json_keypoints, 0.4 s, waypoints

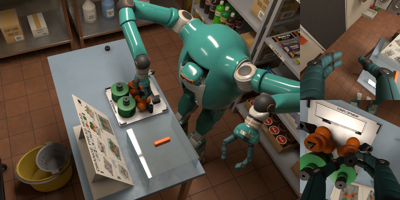R 383 -104 125, 0 0 -100, -14 99 0, 26, tips 0 -22 145, 12 20 146, -12 22 146. L 424 503 380, 65 20 -74, 31 -95 1, 39, tips 0 29 146, 12 -27 147, -12 -27 147. Base. Camera 984 696 1376, -39 -47 -79, -80 60 3
{"right": {"points": [383.4, -103.8, 245.0, 386.3, -126.9, 125.1, 379.7, -81.7, 125.0], "thumb": [0.0, -21.8, 144.9], "index": [11.5, 19.6, 145.7], "middle": [-11.5, 22.3, 145.9]}, "left": {"points": [346.8, 478.4, 468.3, 433.5, 474.5, 380.3, 415.0, 530.9, 379.6], "thumb": [0.0, 29.0, 145.6], "index": [11.5, -27.4, 146.8], "middle": [-11.5, -27.4, 146.8]}, "base": [0.0, 0.0, 0.000]}

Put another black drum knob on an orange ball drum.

{"right": {"points": [384.4, -102.5, 241.6, 387.5, -127.9, 121.7, 380.3, -78.5, 121.4], "thumb": [0.0, -24.5, 145.0], "index": [11.5, 22.2, 145.6], "middle": [-11.5, 24.9, 145.9]}, "left": {"points": [347.6, 478.7, 467.2, 434.2, 473.8, 379.0, 416.0, 530.9, 378.3], "thumb": [0.0, 29.2, 145.9], "index": [11.5, -27.8, 147.0], "middle": [-11.5, -27.8, 147.0]}, "base": [0.1, -0.4, 0.000]}
